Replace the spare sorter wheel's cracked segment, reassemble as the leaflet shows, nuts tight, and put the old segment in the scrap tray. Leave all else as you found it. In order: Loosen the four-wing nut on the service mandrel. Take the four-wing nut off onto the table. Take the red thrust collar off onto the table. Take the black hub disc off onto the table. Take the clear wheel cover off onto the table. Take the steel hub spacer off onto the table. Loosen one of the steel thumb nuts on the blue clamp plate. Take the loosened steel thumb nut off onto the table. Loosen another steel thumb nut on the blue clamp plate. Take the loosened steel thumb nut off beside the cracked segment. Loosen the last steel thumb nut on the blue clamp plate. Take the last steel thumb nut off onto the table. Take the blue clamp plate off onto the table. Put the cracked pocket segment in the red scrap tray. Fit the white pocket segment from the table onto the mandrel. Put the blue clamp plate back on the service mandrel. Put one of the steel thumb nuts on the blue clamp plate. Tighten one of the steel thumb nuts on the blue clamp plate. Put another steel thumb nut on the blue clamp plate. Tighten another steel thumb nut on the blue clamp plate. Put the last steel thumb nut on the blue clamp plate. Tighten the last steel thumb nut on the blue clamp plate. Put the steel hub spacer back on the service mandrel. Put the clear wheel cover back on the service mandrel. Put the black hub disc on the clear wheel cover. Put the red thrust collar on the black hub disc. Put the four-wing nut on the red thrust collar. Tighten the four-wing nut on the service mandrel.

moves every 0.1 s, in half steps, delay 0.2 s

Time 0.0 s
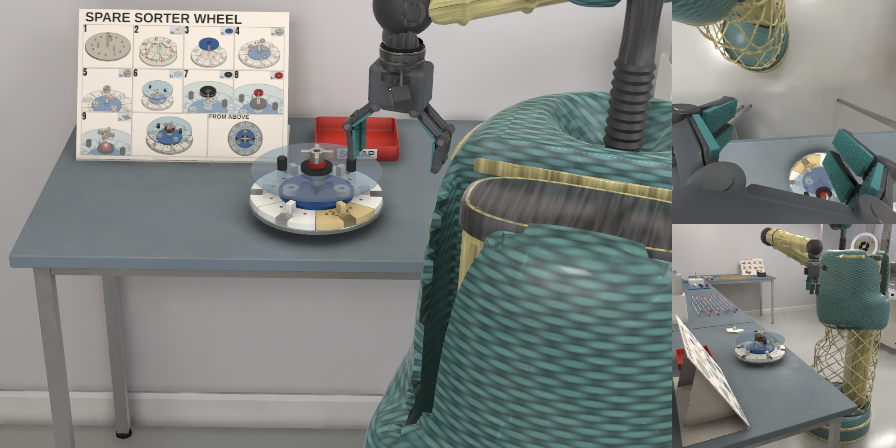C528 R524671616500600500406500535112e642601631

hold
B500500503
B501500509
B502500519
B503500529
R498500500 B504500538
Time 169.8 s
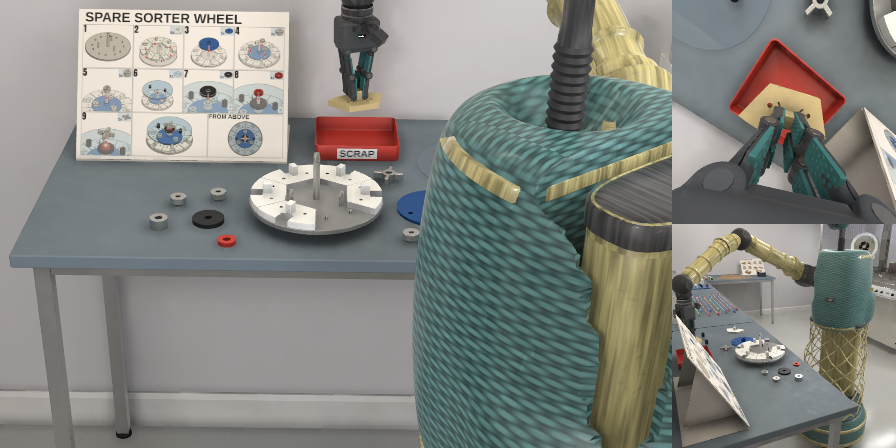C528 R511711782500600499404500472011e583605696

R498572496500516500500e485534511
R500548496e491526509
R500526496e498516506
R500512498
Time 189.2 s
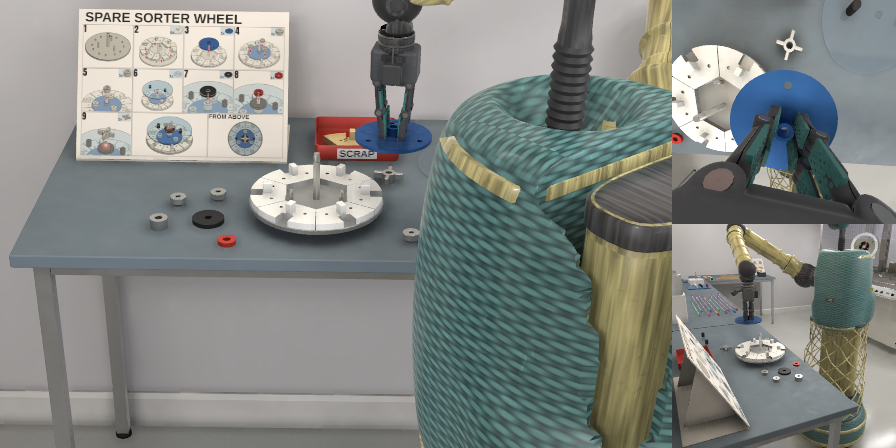C528 R524696705501600500598499480020e632592688

R397498487e401498506
R411502489
R440512493
R472522498
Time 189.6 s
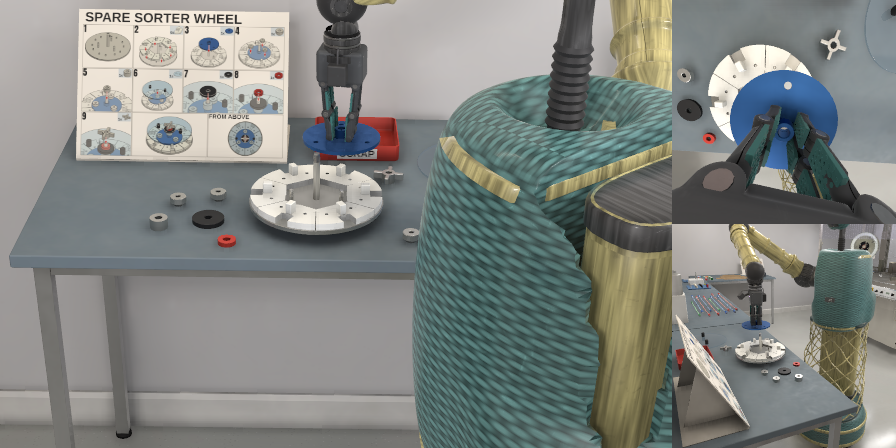C528 R501696703501600500598499480020e609590689

R492520499
R500514500
hold
hold
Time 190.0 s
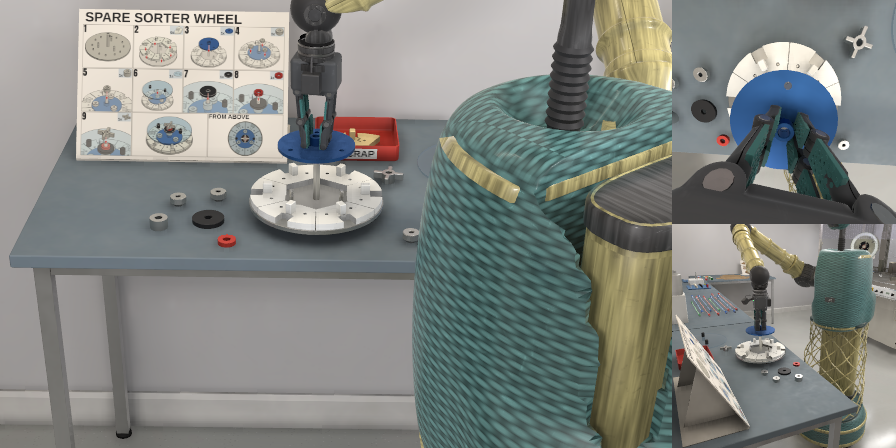C528 R493700702500600500598500480020e600591690

R502498500
R502498500
hold
hold
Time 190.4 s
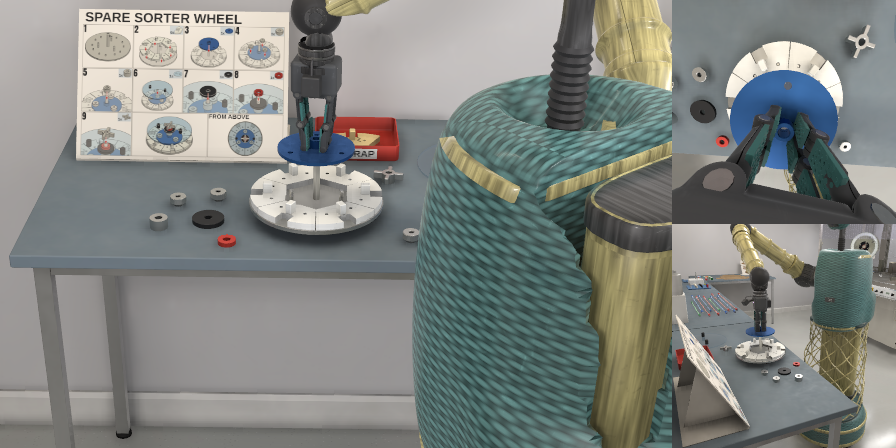C528 R493701702500600500598500480020e600591690

R500506498
R502516500
R502528500
R500536500
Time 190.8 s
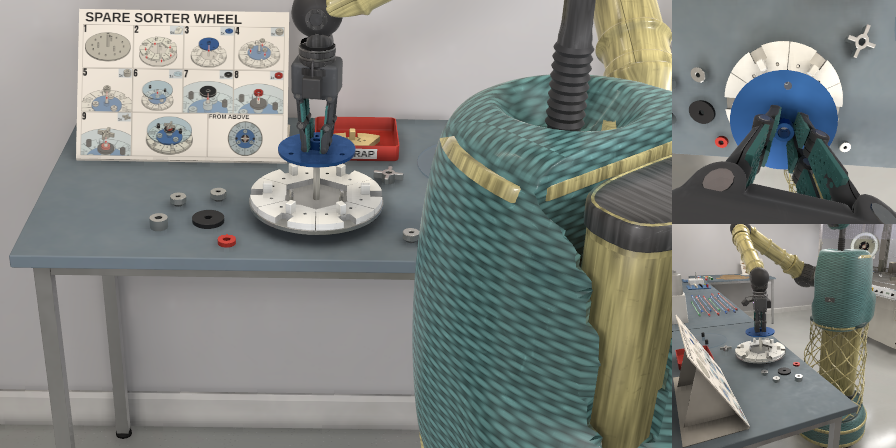C528 R493702702500600500598500480020e600592690

R500550498e487524513
R500556498e485528515
R500548500
R500532500
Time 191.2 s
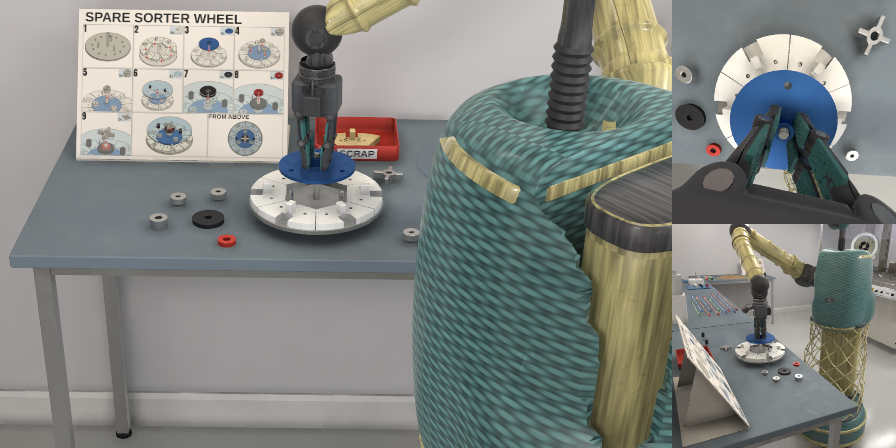C528 R493711702500600500598500480020e597595692

R500522498
R502522498
R502522500
R500520500
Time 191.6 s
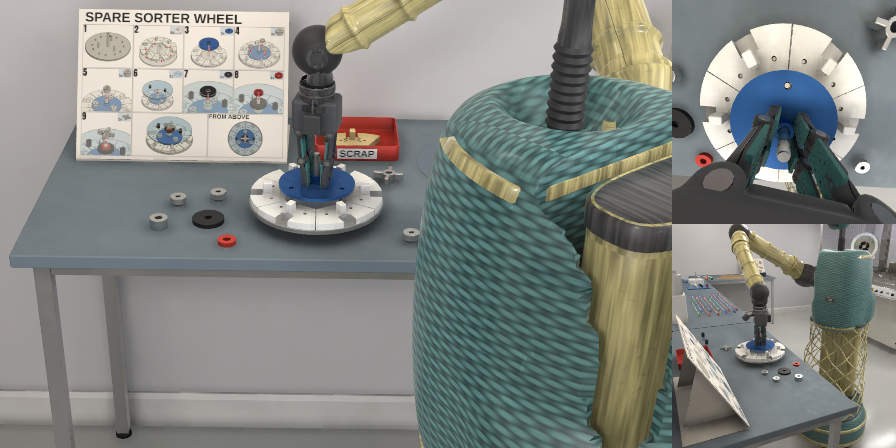C528 R493719702500600500598500480020e595598694

R500512500
hold
hold
R502502500500500500519
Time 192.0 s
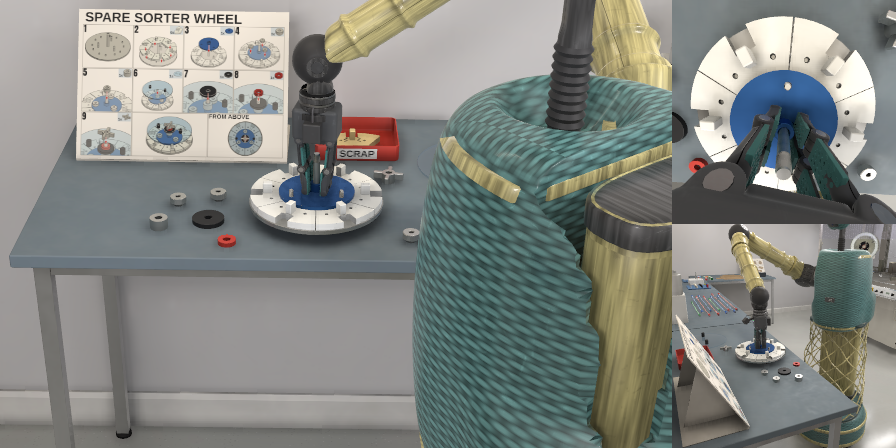C528 R493722702500600500598500480020e593600695

hold
hold
R498502500
hold
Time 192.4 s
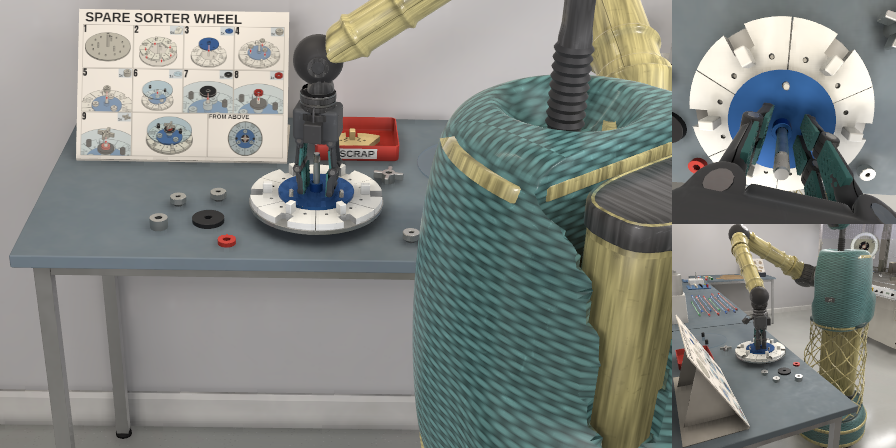C528 R493723702500600500598500480040e594600695

hold
R498486500
R498468500500496500500e512492497
R500438498500488500500e525482492
R500416498500482500500e531474489
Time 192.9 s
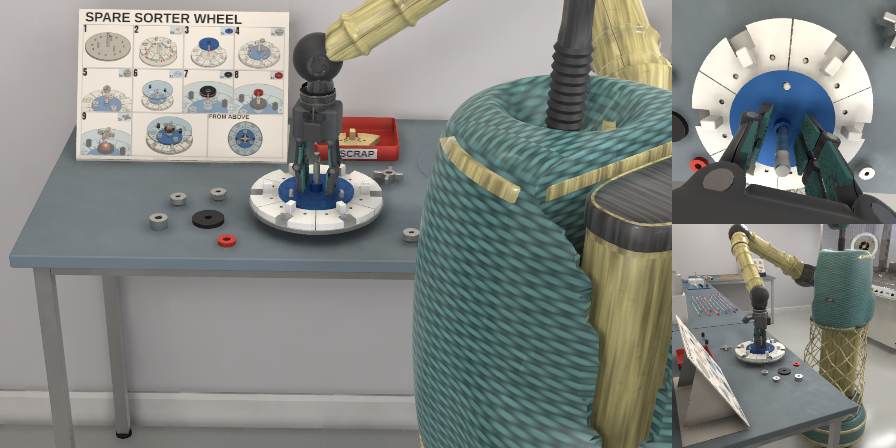C528 R493721702500600500598500480039e594600695

R494406500500478500500e525474486
R484416505500476498506e513480489
R457446510500476498500
R426474520500476500500
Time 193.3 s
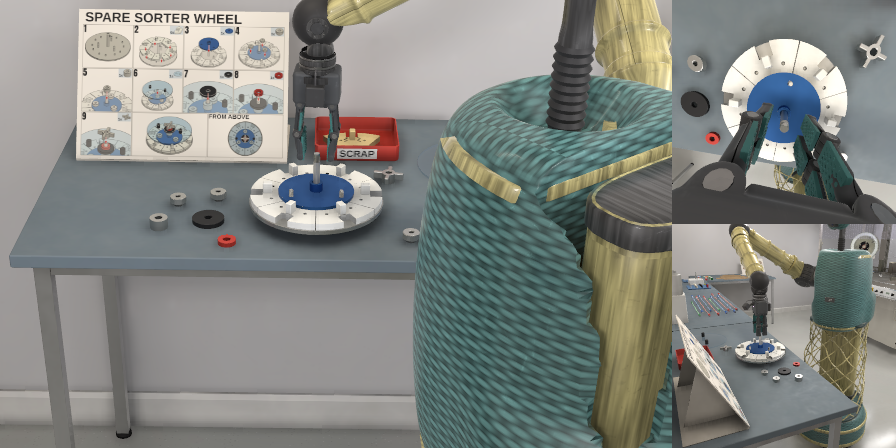C528 R492703702499600500600501494039e600595692

R406496522498476500500
R398500526500476500500
R400502526500476500500e409536502
R398502524500474500500e409544502
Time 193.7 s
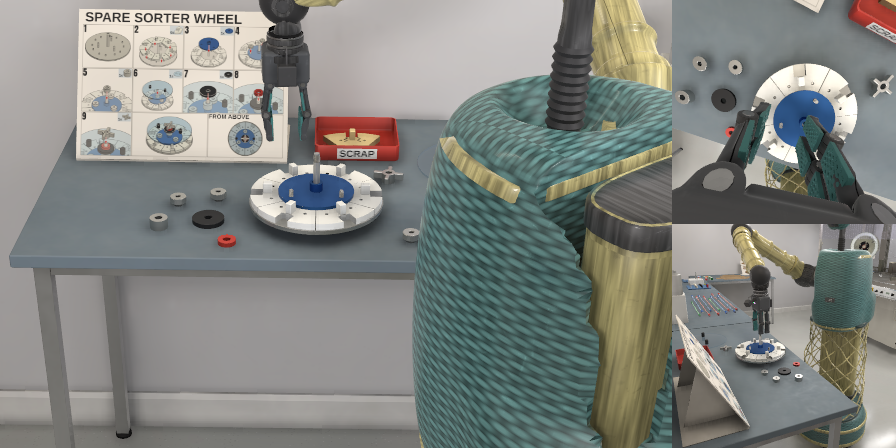C528 R476698707500600499599500512045e590596692

R400514524502472500500
R406528524502470502500
R426558516502470502500
R455584510502470502500
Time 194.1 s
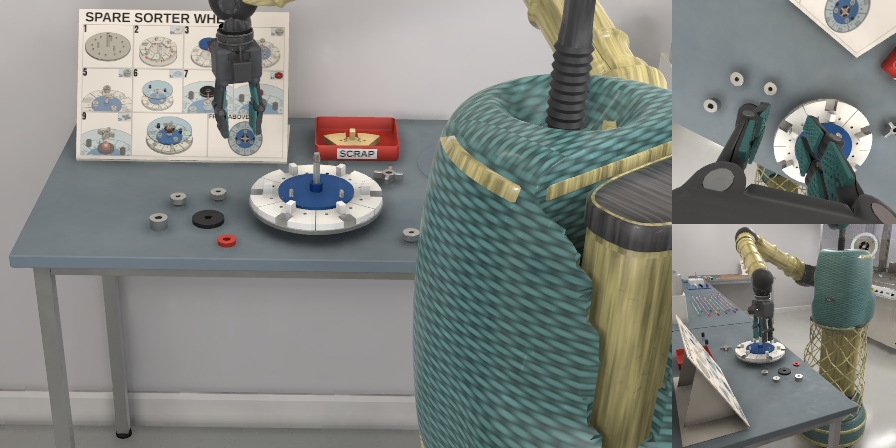C528 R455699712501600499595499532045e569605692

R482598504502472502500e475562514
R496596502500476502500e489558517
R502576498500486502500e493540511
R500550498502494502500e495526508
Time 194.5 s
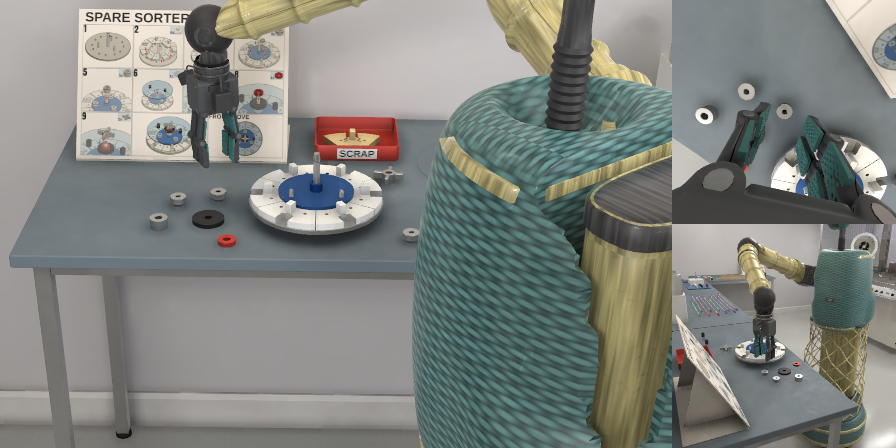C528 R447717714501600500586500551045e558617693

R500528498
R502514500
R502506502500500500500
hold
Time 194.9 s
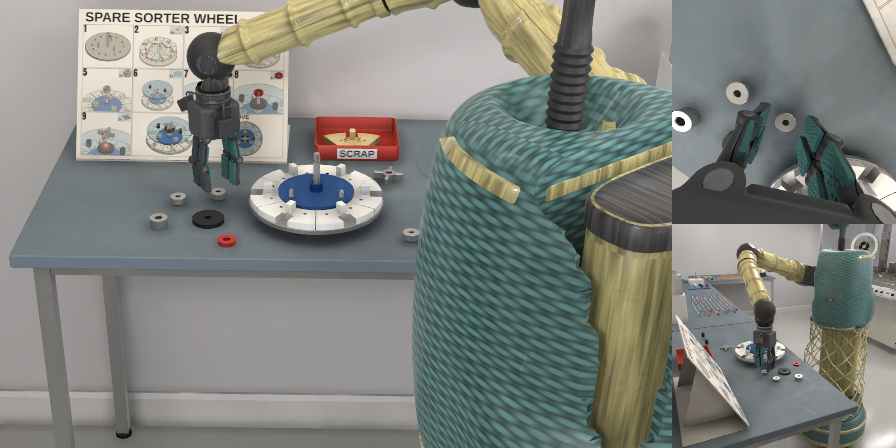C528 R447726714500600500583500555045e556624695

hold
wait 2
R502510498
R502518498
R502524500
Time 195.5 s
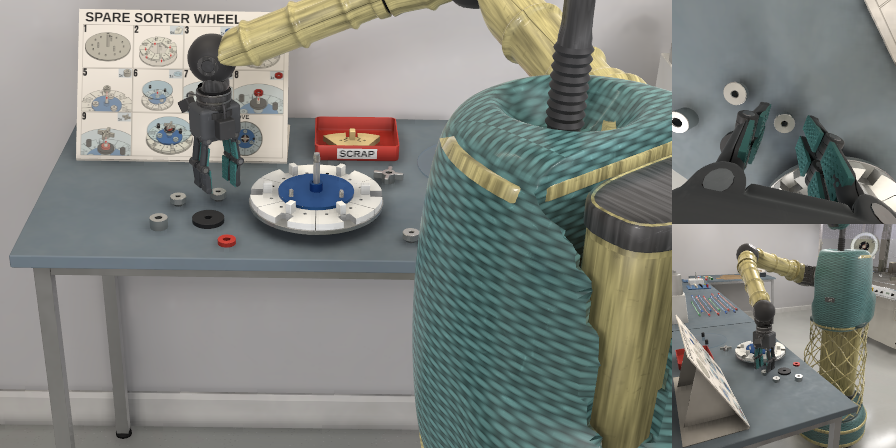C528 R447727714500600500583500555045e556625695

R500522500
R500514500
hold
hold
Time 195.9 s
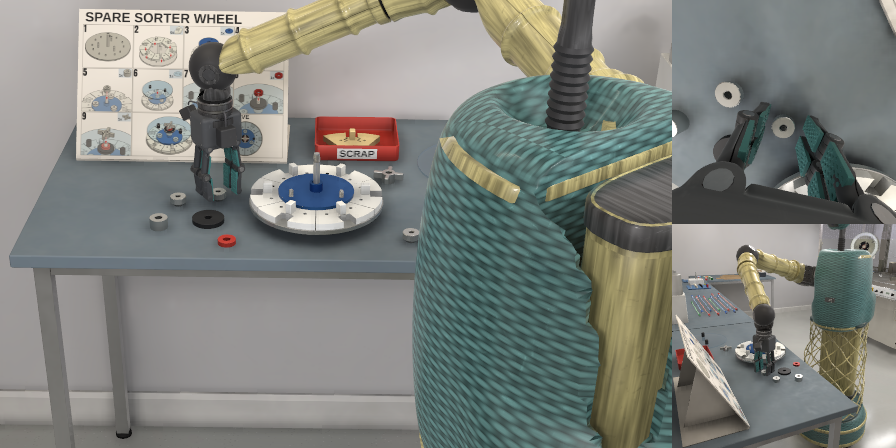C528 R447731715500600500583500555045e555627695

R500500498500500500460
R500500498500500500460
R500500500500500500460
R500498500
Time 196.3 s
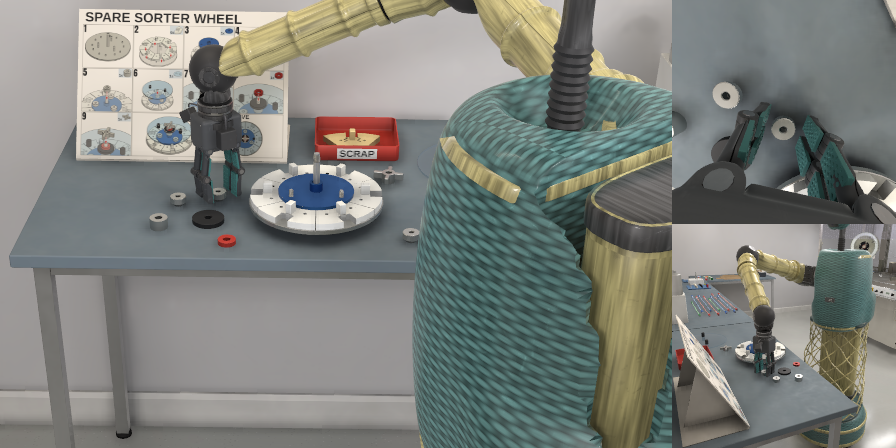C528 R447732715500600500583500555041e555627695

hold
hold
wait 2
R500484500500498500500
R500464500500494500500
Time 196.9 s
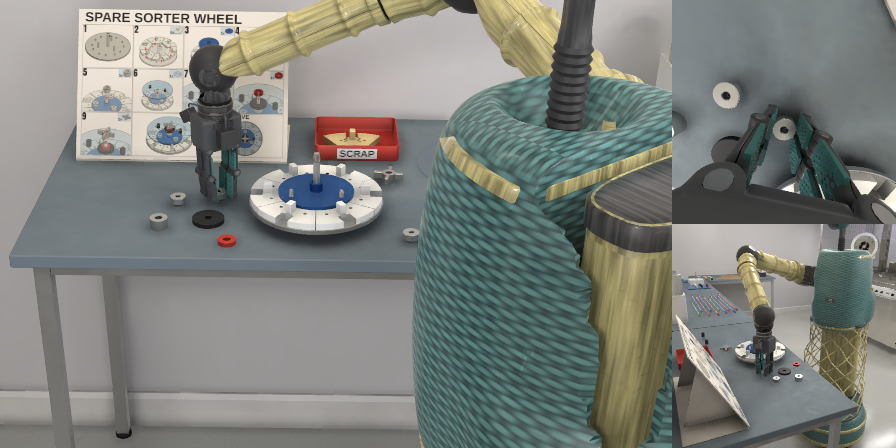C528 R447732715500600500583500555027e555627695

R500434498500484500500
R500410498500474500500e518466498
R502396498500468500500e524460496
R508396497500464498500e526462496
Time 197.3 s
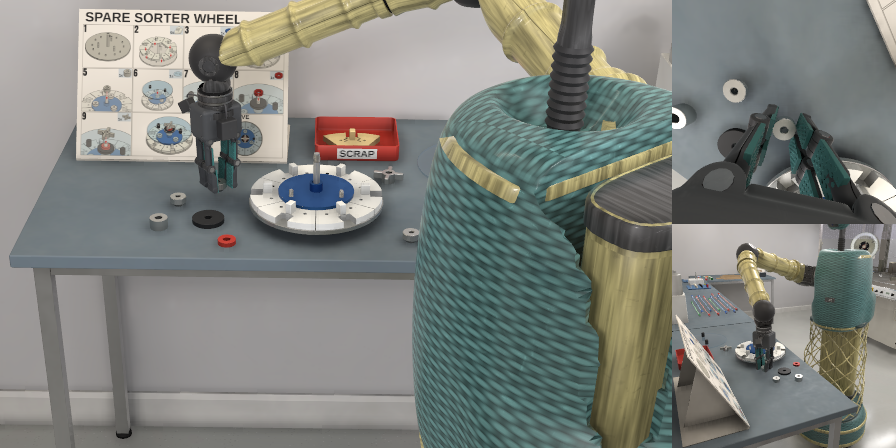C528 R447725714500600500580500560027e557623695

R527404484500460498500
R550418472498458500500
R573446462498458500500
R588472455498460498500e591474514
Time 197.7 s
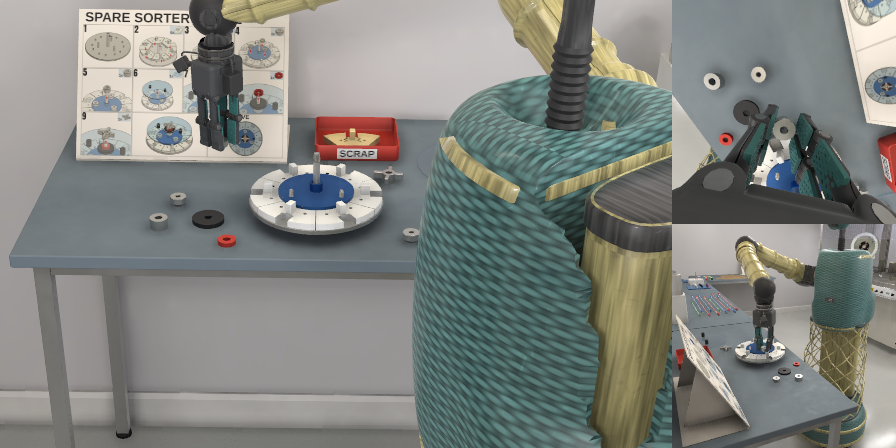C528 R450703713500600501561500579026e564614694

R593492450498464498500e593484514
R593500450498466498500e591488512
R584504455498470498500e579496511
R567510461498474498500
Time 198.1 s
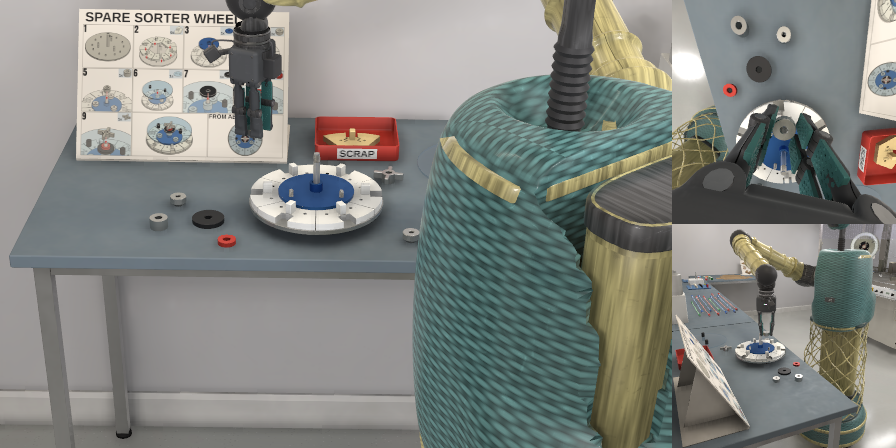C528 R467695704499600501535500594026e583607697

R540526477498478498500
R515538491498484500500
R502534498
R500520500500498500500
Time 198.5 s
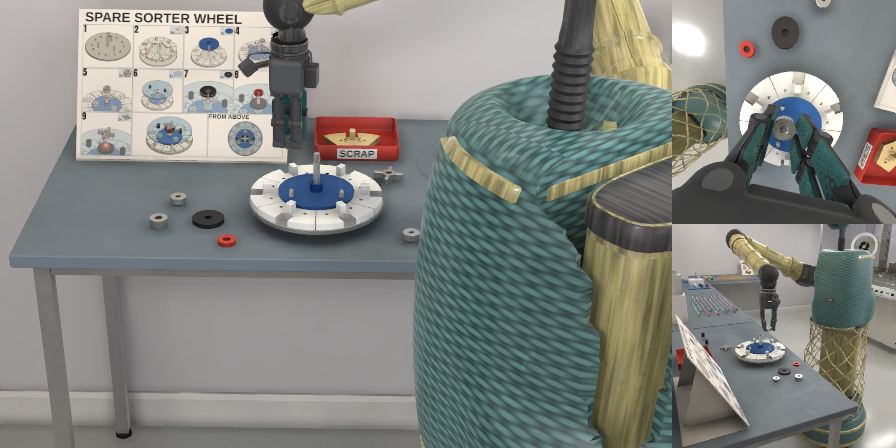C528 R482698696500600500515500599026e596607698

hold
R500500498
hold
hold
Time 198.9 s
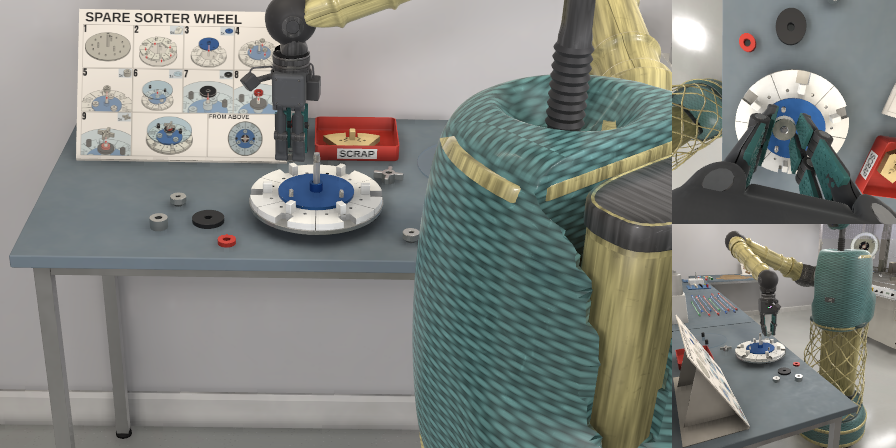C528 R482703696500600500512500599026e596609699

R498498498
hold
hold
R502500500
R502502500
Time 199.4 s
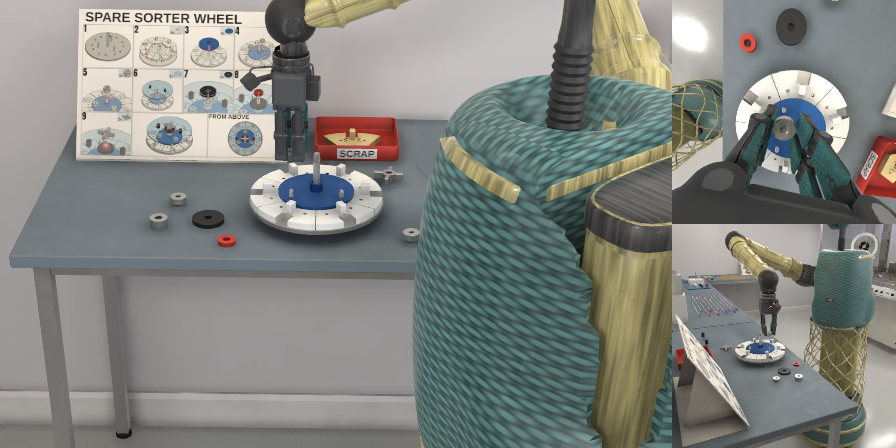C528 R482703696500600500512500599026e596609699

R498510498
R496520498
R496538498e489520507
R498550498e489528511
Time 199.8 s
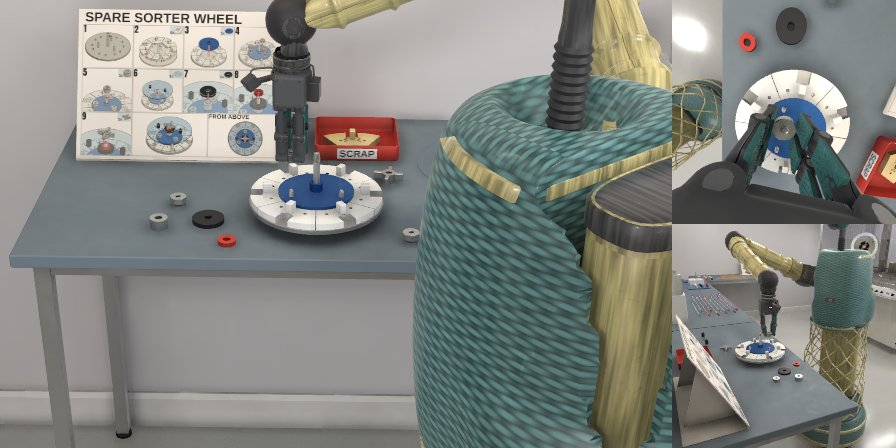C528 R482704696500600500512500599026e596609699

R500548500
R500536500
R500528498
R500522498
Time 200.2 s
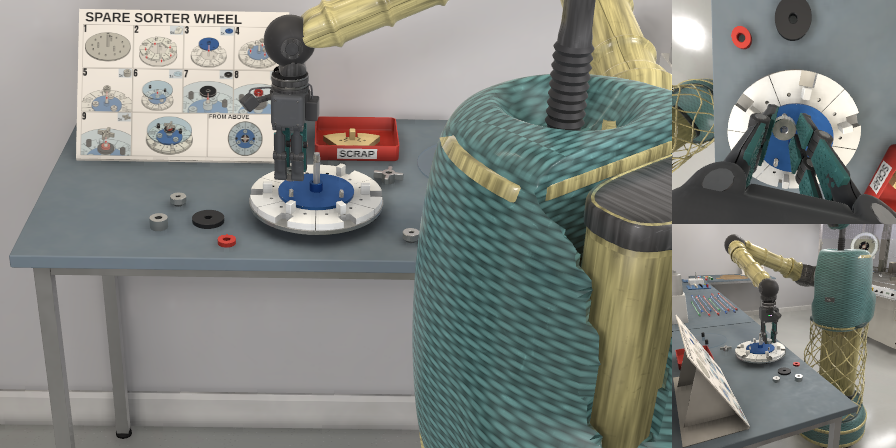C528 R481713696500600500512500599026e594614701

R500520500
R500518498
R500510498
hold
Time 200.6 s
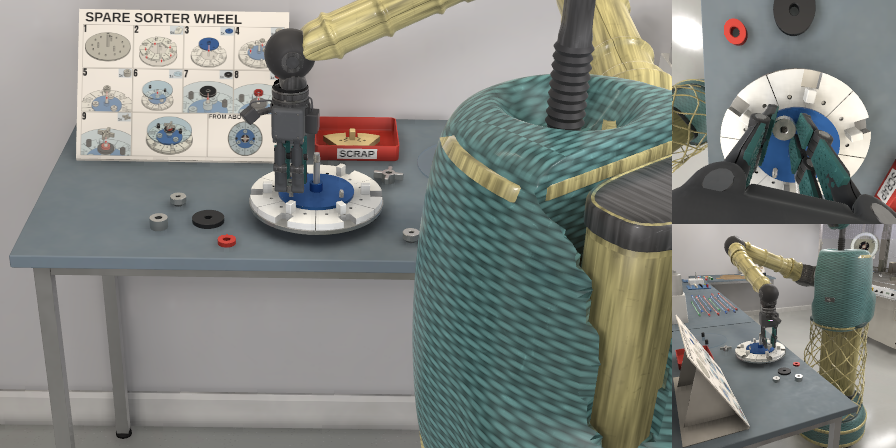C528 R482718696500600500512500599026e592616702

R498504498
hold
R498504498500502500500
R498504498500524500500e498502500
R498504498500550500500
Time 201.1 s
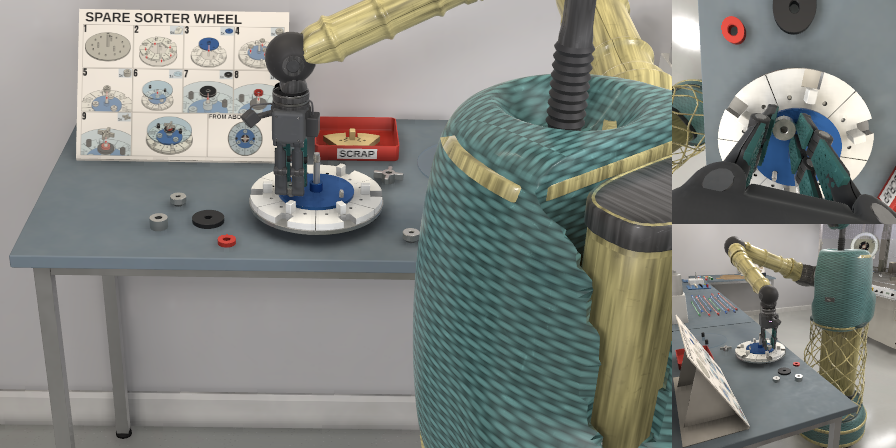C528 R482719696500600500512500599026e592616702

R498504498500576500500
R500504498500596500500e487476489
R500504498500606500500
R500504500500608500500e483472485
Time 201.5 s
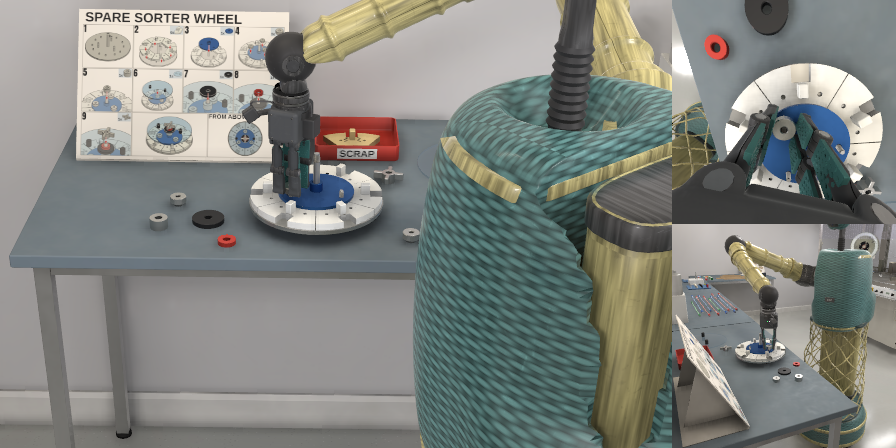C528 R482719696500600500544500590026e591614701

R500504500500608498500
R500504500500608498500e479468482
R500504500502610498500
R500504500502610498500e476464478
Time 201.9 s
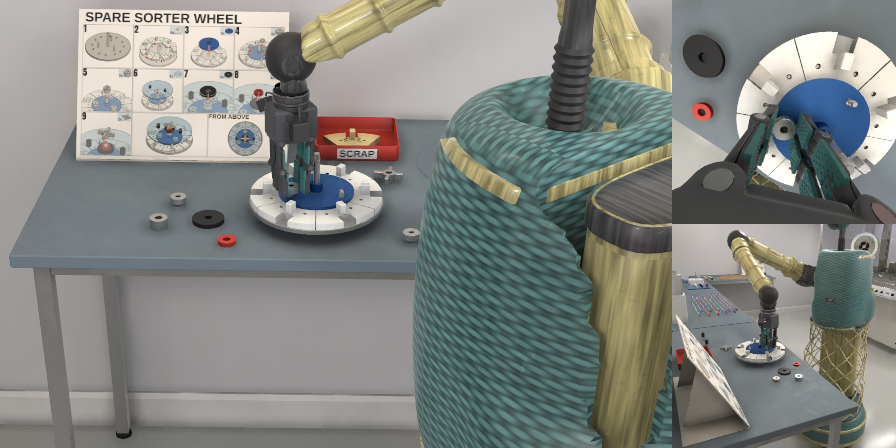C528 R482719696500600500595501532026e588607697

R500504500500610498500
R500504500500612500500
R500504500500614498500e467456467
R500504500500614498500
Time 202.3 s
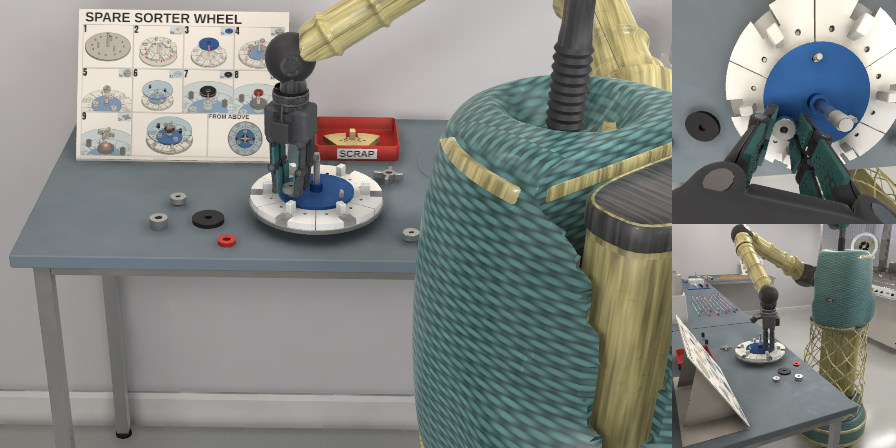C528 R482719696499600500588500453026e584599693

R500504498502614498500e459458462
R500504498500616498500
R500504498500618498500
R500504498500618498500
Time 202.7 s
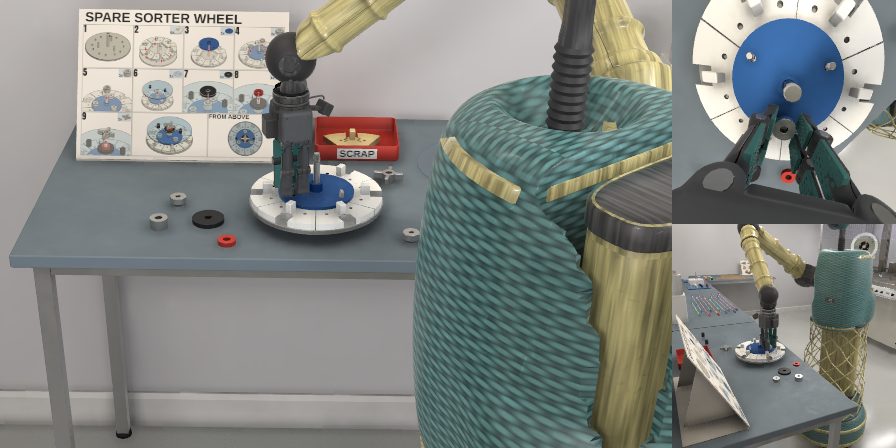C528 R482719696499600500523500403026e577590685

R500504498500620498500e445458443
R500504498500618498500
R502504498500620498500
R500504498502620498500e437470437
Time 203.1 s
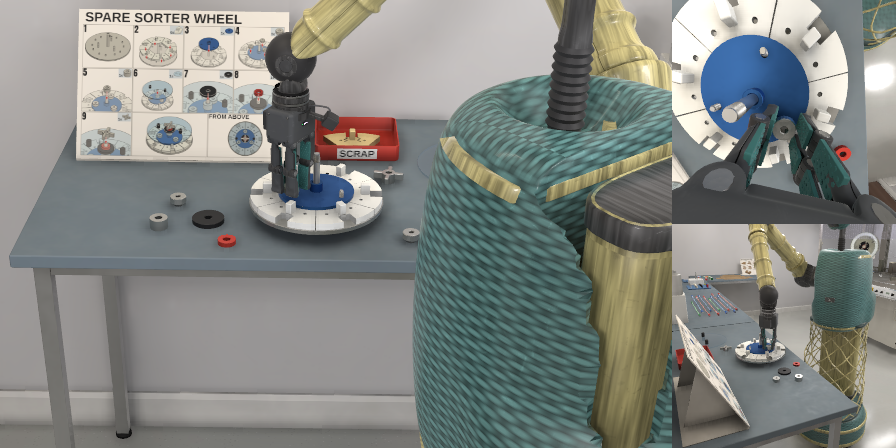C528 R481720696499600500439499421026e566580674

R500504498502618498500
R500504498500620498500
R500502498500620498500
R500502498500620498500
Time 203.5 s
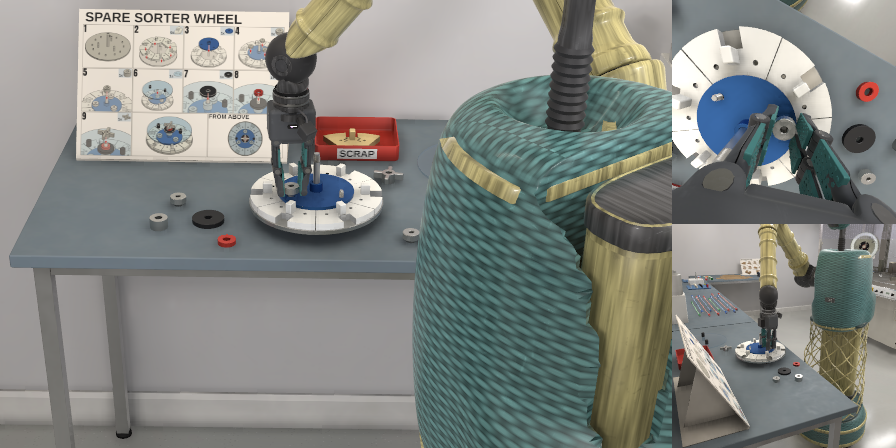C528 R482720696499600500400499498026e554573661

R500502498500618498500e433494432
R500502498500620496500
R500500498500620496500e434504430
R500500498500620498500
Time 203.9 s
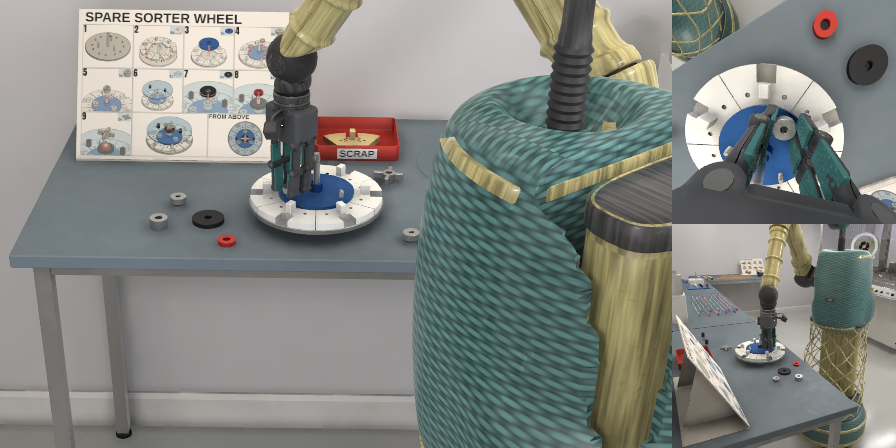C528 R482720696499600500435499576026e541570647

R500500498500616498500e437512435
R498500498500596498500e459510460
R498500498500572498500e485504485
R500500500500540498500
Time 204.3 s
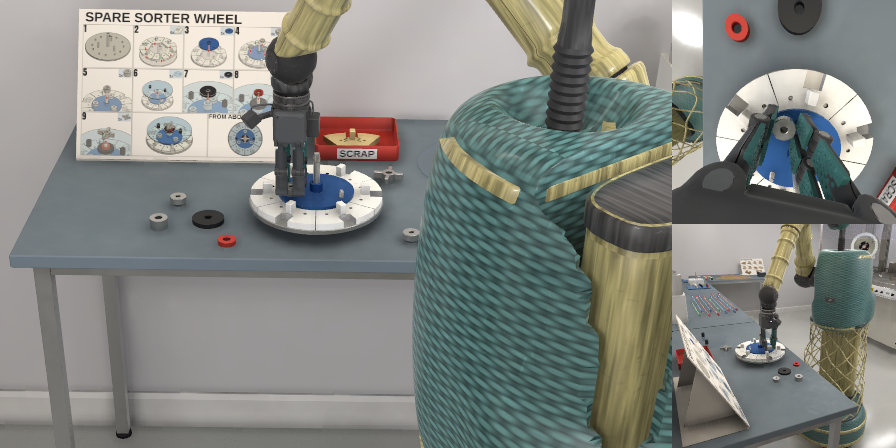C528 R482720696499600500518501598026e528571632

R498500498e498500498
hold
R500500500
R500500500500500500510
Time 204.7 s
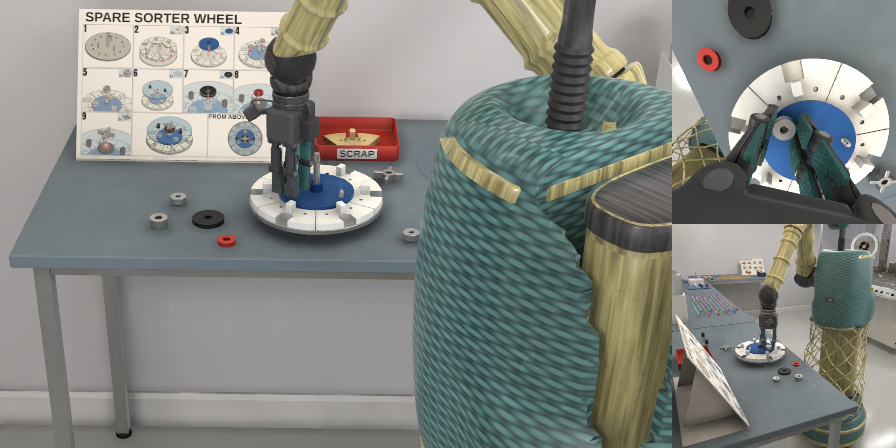C528 R482720696500600500550501586026e526572631

R500500498502500500508
hold
hold
R498498500500496500500
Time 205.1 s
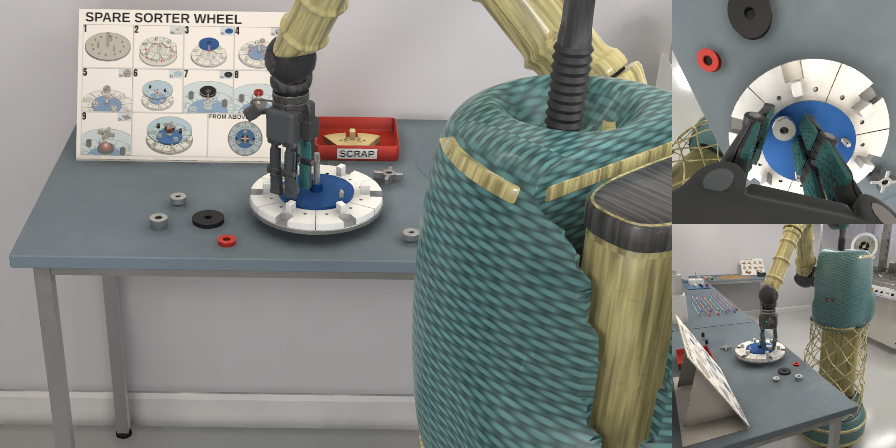C528 R481720696499600500551500586035e526572631

R500500502500476500500
R500500502500452500500
R502500500498422500500
R502498500498396500500e555492561
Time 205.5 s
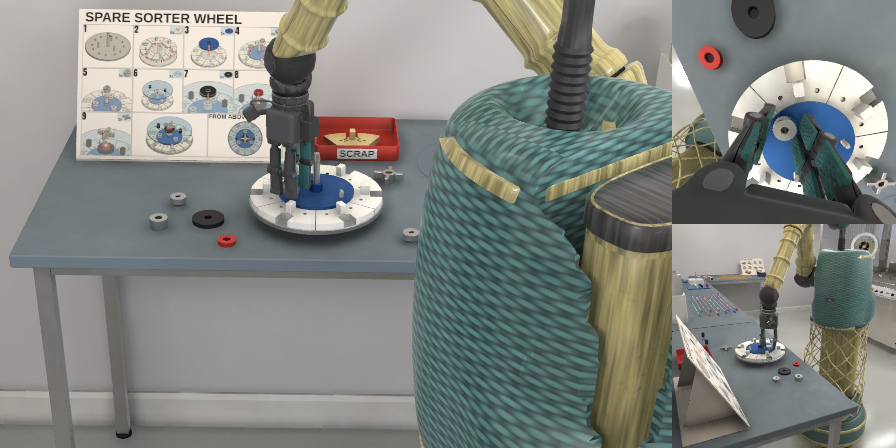C528 R481720696500600500544500590035e527571632

R500500500500384500500
R500500500500382500500e563500567
R500500498498380500500
R502498500498382500500
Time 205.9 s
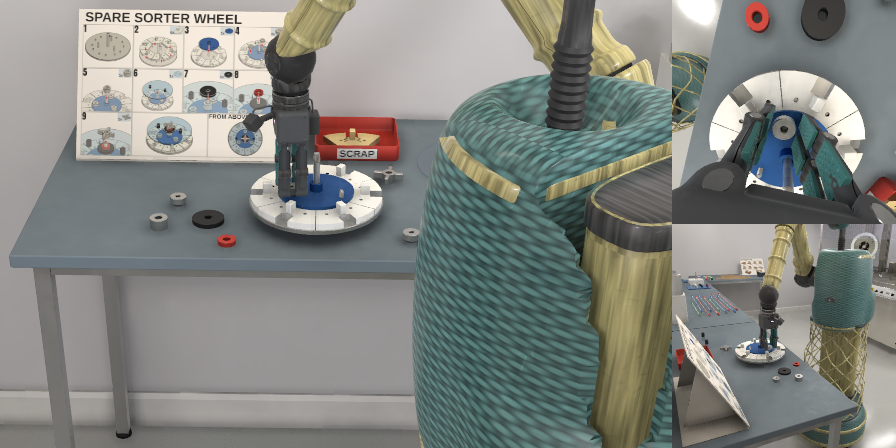C528 R482720696500600500475500597035e537570643

R500500502500382500500e563516567
R498500500500382500500
R500500498498382500500
R500500498498382500500
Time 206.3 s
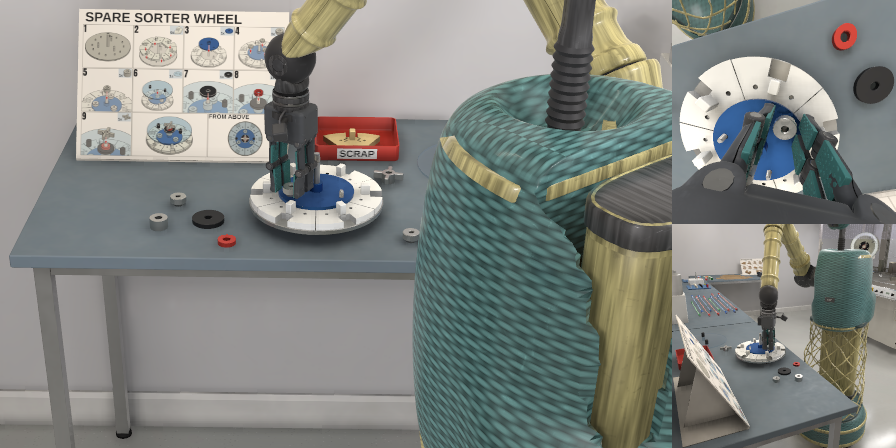C528 R482720696500600500409500541035e551572657

R500500500498380500500e563536567
R500500500498380500500
R500500500498382500500e559544561
R500500498498382500500
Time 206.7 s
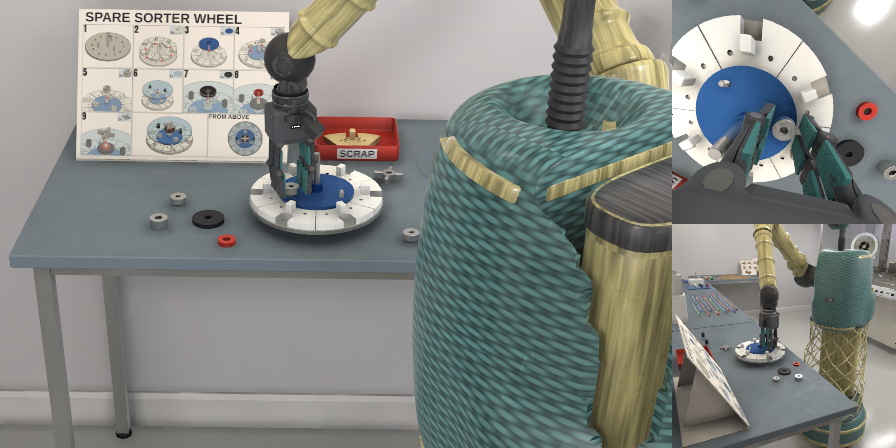C528 R482720695500600500411500454035e563578671

R500500498500384502500e550546550
R500500500500388502500
R500502500498388500500e539548543
R498500500498386500500
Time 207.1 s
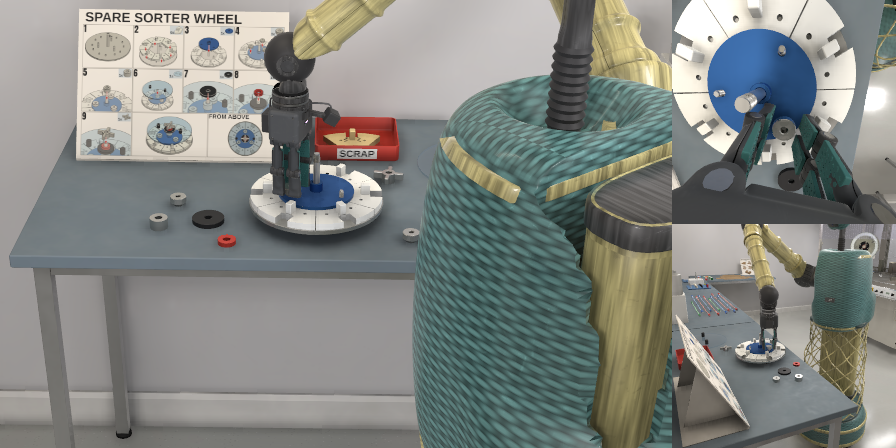C528 R482719696500600500479500402035e575588683

R498502498500388500500e531548535
R500500498500390500500
R500500500500392500500e526542528
R498500500500392500500
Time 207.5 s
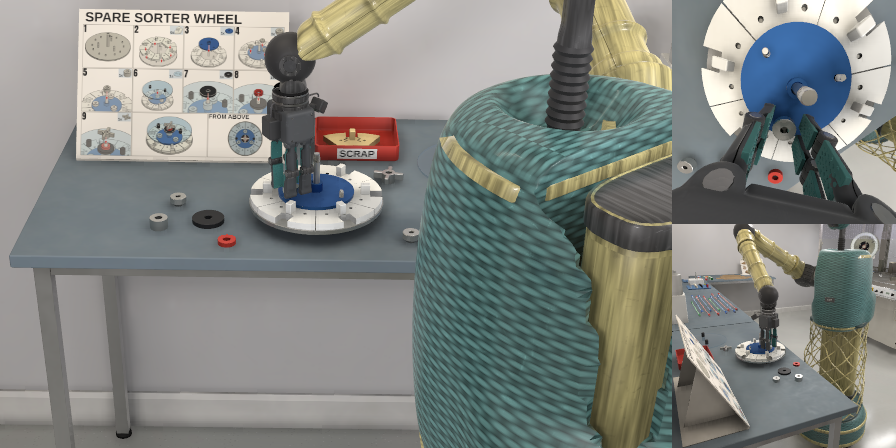C528 R482720696500600500559500419035e582598692

R500500498498392500500e522538522
R500500498498392500500
R500500500500392500500e518538520
R498500500500394500500
